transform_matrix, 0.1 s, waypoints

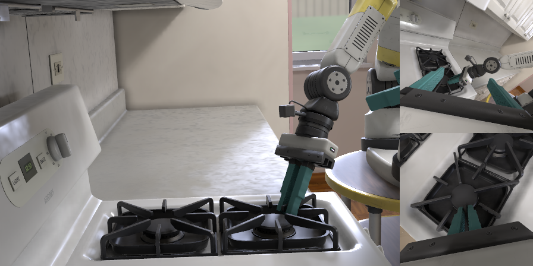R 446 357 942, 37 37 -85, 70 -71 0, 11. L 293 472 1183, 67 -65 -35, -61 -75 24, 110. Camera 593 1373 1307, 2 -98 -20, -100 -1 -5
right matrix: 0.604 0.705 0.371 0.446 0.603 -0.709 0.365 0.357 0.521 0.003 -0.854 0.942; gripper: 0.011
left matrix: 0.419 -0.613 0.669 0.293 -0.057 -0.753 -0.655 0.472 0.906 0.237 -0.351 1.183; gripper: 0.110

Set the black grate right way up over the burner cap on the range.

right matrix: 0.605 0.705 0.370 0.446 0.604 -0.709 0.364 0.356 0.519 0.003 -0.855 0.941; gripper: 0.029
left matrix: 0.419 -0.614 0.669 0.293 -0.058 -0.754 -0.655 0.472 0.906 0.235 -0.351 1.183
